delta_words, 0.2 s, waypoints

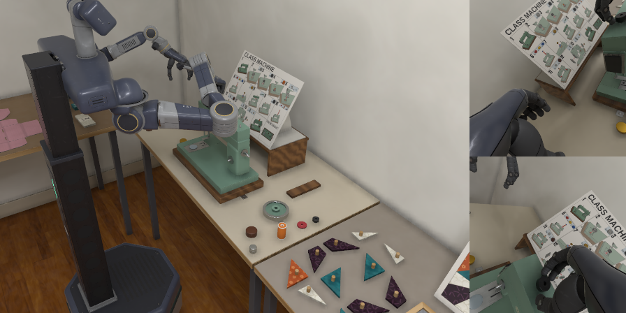R -89 808 1619, 0 100 1, 40 -1 91, 30, tips 15 25 124, 24 71 125, 6 70 125, -10 42 58, -22 41 53. L -249 827 1892, 3 99 -11, -100 3 -4, 69, tips 15 -5 124, 21 -89 126, 4 -89 126, -13 -89 122, -27 -89 109. Base. Camera 1879, 0 56 83, 100 -1 0

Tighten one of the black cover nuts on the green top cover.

R right 0 tipaway 0 open 2t500499500i500500500m500500500r500499505l501499504 L right 0 close 1t500500500i500500500m500500500r500499500l500501500 B500500500
